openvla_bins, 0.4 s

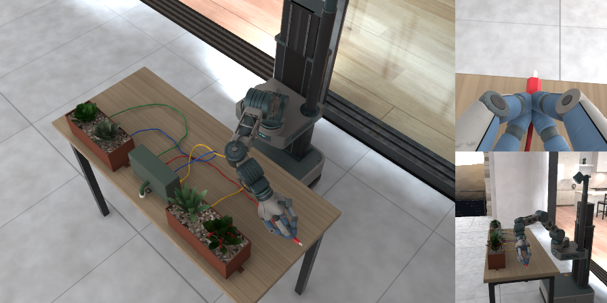R 210 272 1508, 53 80 29, -84 47 26, 2, tips 0 -8 159, 10 0 159, 0 13 159, -11 0 160. Camera 1415, -1 -62 -78

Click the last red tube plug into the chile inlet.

113 115 128 128 156 162 0 128 128 128 128 128 128 128 128 128 128 128 128
